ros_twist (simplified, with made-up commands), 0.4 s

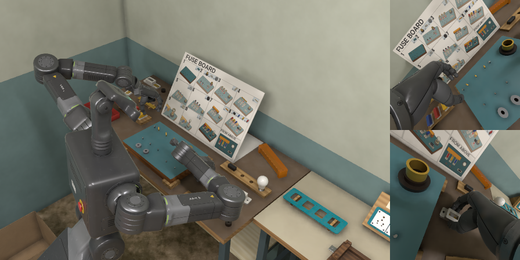R 442 69 20, 0 0 -100, 100 10 0, 25, tips 15 25 125, 24 65 126, 6 65 125, -10 40 66, -21 39 60. L 361 412 172, 0 -1 -100, -100 0 0, 48, tips 15 -15 125, 24 -78 125, 6 -78 125, -10 -40 66, -21 -39 60. Base. Camera -190 -1042 1272, 37 69 -62, 89 -46 1

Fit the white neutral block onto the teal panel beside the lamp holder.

right_twist: {linear: {x: 0.000, y: 0.000, z: 0.034}, angular: {x: 0.00, y: 0.00, z: 0.00}}
right_gripper: {position: 0.008}
right_thumb: {thumb_x: 0.006, thumb_y: 0.046, thumb_z: -0.020}
right_index: {index_x: -0.004, index_y: -0.025, index_z: -0.010}
right_middle: {middle_x: -0.002, middle_y: -0.025, middle_z: -0.010}
right_ring: {ring_x: 0.000, ring_y: -0.001, ring_z: -0.013}
right_little: {little_x: 0.001, little_y: 0.000, little_z: -0.010}
left_twist: {linear: {x: 0.000, y: 0.000, z: 0.000}, angular: {x: 0.00, y: 0.00, z: 0.00}}
left_gripper: {position: 0.049}
left_thumb: {thumb_x: 0.000, thumb_y: 0.000, thumb_z: 0.000}
left_index: {index_x: 0.000, index_y: 0.000, index_z: 0.000}
left_middle: {middle_x: 0.000, middle_y: 0.000, middle_z: 0.000}
left_ring: {ring_x: 0.000, ring_y: 0.000, ring_z: 0.000}
left_little: {little_x: 0.000, little_y: 0.000, little_z: 0.000}
cmd_vel: {linear: {x: 0.000, y: 0.000}, angular: {z: 0.000}}
